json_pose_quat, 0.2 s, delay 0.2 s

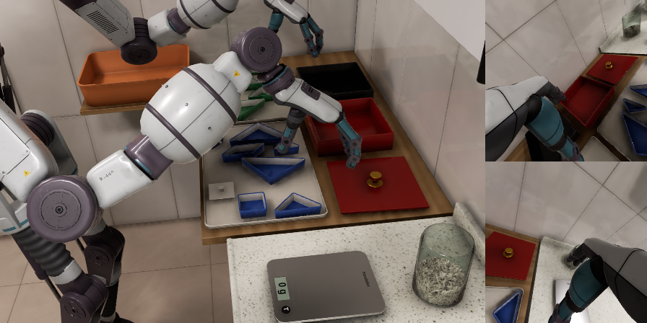R 729 19 243, 0 0 -100, 100 0 0, 119, tips 21 -14 152, 30 130 154, 6 130 155. L 545 530 234, 0 0 -100, -100 0 0, 119, tips 21 13 152, 30 -130 154, 6 -130 154. Base. Camera 904 -869 864, -29 76 -58, 95 32 -6
{"right": {"position": [0.729, 0.019, 0.243], "rotation": [0.001, -0.707, -0.707, 0.000], "gripper": 0.119, "thumb": [0.021, -0.014, 0.152], "index": [0.030, 0.130, 0.154], "middle": [0.006, 0.130, 0.155]}, "left": {"position": [0.545, 0.530, 0.234], "rotation": [0.000, 0.707, -0.707, -0.001], "gripper": 0.119, "thumb": [0.021, 0.013, 0.152], "index": [0.030, -0.130, 0.154], "middle": [0.006, -0.130, 0.154]}, "base": [0.000, 0.000, 0.000]}

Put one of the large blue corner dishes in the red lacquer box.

{"right": {"position": [0.728, 0.020, 0.244], "rotation": [0.000, -0.707, -0.707, 0.000]}, "left": {"position": [0.544, 0.530, 0.234], "rotation": [0.000, 0.707, -0.707, 0.000]}, "base": [0.031, -0.046, -0.034]}
